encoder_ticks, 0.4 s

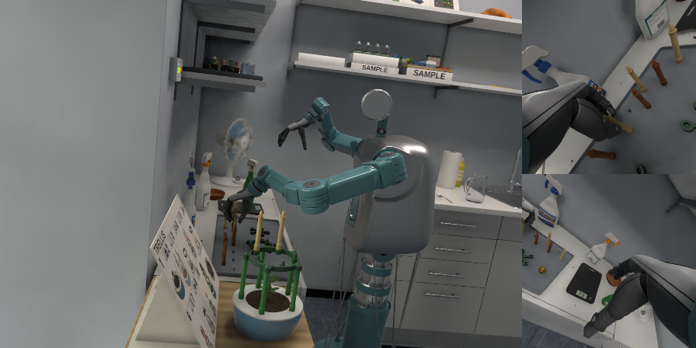R joints 86 66 -36 132 81 -107 55, 411 -290 347, 0 0 -100, 100 0 0, 96, tips 15 -12 123, 21 106 124, 4 106 125. L joints 75 31 -78 94 38 -68 59, 593 114 86, 4 0 -100, -99 14 -4, 21, tips 15 -29 125, 21 -65 125, 4 -65 125. Torso joints 284. Base. Camera 417 1711 607, 6 -98 -20, -99 -9 12
3024,2801,1635,3546,2966,834,2676,96,15,-12,123,21,106,124,4,106,125,2904,2405,1161,3119,2480,1272,2714,21,15,-29,125,21,-65,125,4,-65,125,284,0,0,2048

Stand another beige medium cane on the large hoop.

3024,2801,1635,3546,2966,834,2676,96,15,-12,123,21,106,124,4,106,125,2904,2405,1161,3120,2480,1271,2714,13,15,-33,125,22,-62,125,4,-60,124,284,0,0,2048
